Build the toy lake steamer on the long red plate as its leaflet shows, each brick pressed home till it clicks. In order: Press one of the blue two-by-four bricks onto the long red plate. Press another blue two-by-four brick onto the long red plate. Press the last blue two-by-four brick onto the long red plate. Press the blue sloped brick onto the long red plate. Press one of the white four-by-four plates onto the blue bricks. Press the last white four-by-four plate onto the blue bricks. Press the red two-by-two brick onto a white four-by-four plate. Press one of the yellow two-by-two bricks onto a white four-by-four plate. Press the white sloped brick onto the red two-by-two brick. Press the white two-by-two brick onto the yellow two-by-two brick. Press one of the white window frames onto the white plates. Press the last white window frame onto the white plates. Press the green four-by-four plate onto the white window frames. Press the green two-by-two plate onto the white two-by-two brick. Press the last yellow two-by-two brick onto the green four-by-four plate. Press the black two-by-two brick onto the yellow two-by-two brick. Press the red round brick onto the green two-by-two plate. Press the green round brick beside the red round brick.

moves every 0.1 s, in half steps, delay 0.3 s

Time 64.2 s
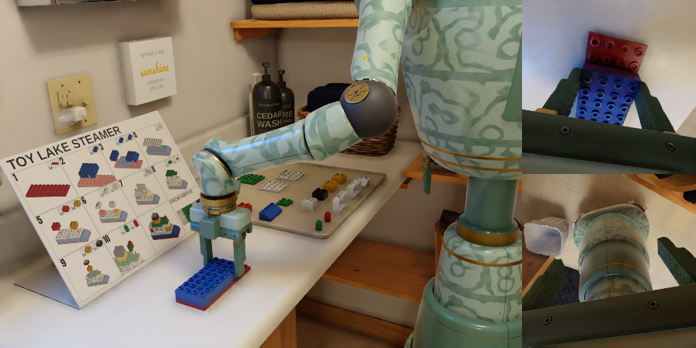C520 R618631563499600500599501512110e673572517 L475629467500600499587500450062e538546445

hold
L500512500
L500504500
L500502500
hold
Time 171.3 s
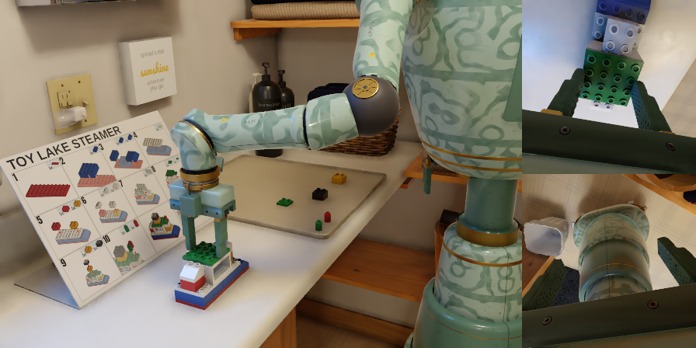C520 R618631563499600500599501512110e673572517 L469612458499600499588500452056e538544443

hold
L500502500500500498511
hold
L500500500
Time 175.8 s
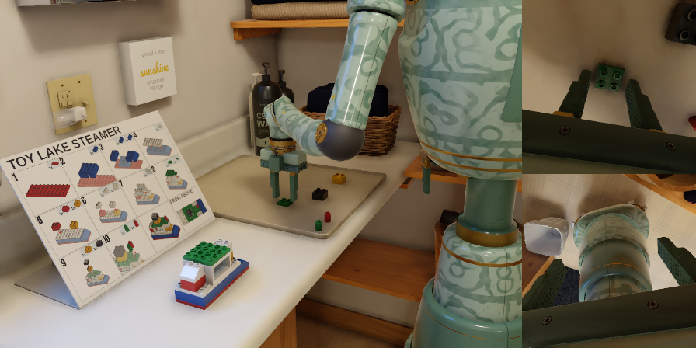C520 R618631563499600500599501512110e673573517 L509628553500600499582500443042e534568485

hold
L502500498500500500460
L502500498500500500460
L500498500500500500469
L500498500
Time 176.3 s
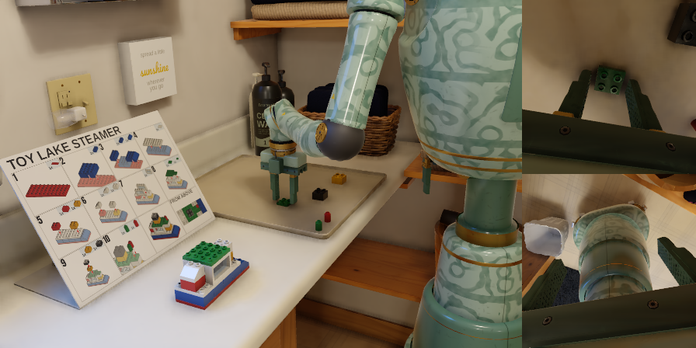C520 R618631563499600500599501512110e673573517 L509629553500600500582500443031e534568485

L499490496e507502497
L496472489e507500491
L488460470500498500500
L477462438
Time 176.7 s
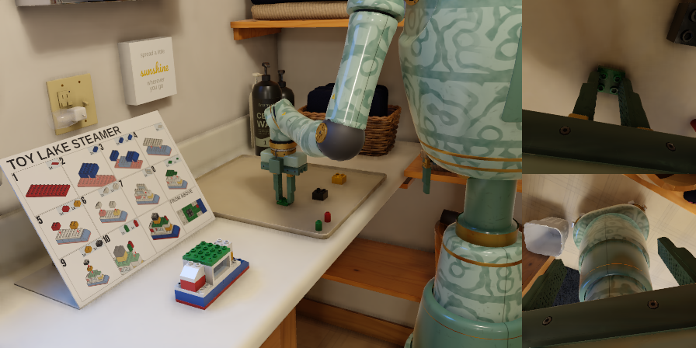C520 R618631563499600500599501512110e673573517 L509628552500600500582500443024e535568485

L466470414500498500500
L461476405500496500500
L460480403e503468426
L460480401498496500500e508466430
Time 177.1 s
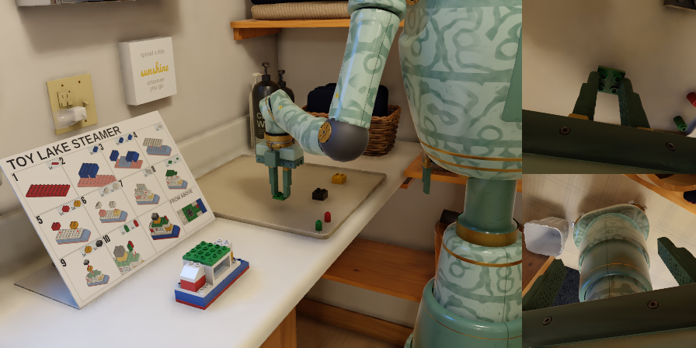C520 R618631563499600500599501512110e673572517 L504620540500600500583500444024e534565474

L460480401e508464432
L460480401500496500500e509462437
L462482403500496500500e512460443
L462480403500496500500e514460449
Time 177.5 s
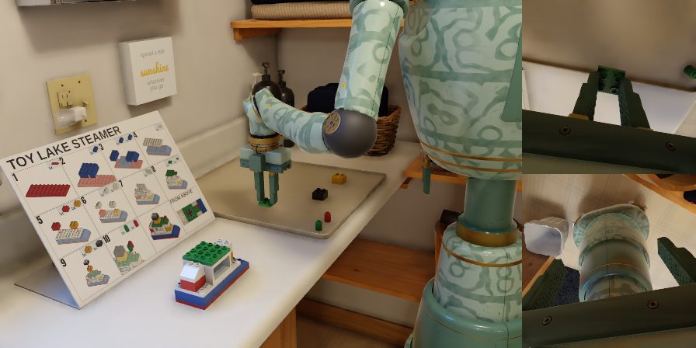C520 R618631563499600500599501512110e673573517 L496615519500600500584500447024e535557459

L462480403e513462453
L460482401498496500500e512466459
L460482401498496502500
L460480401500496502500
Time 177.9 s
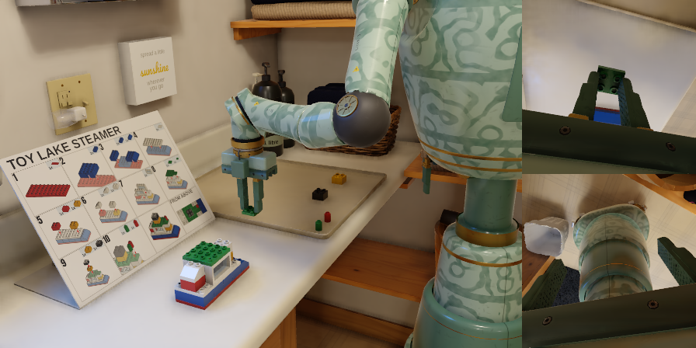C520 R618631563499600500599501512110e673572517 L488612501501600501586500449024e537551450

L463484408e513482482
L469490421500498500500e516506500
L479500440498498500500e509512507
L487512466
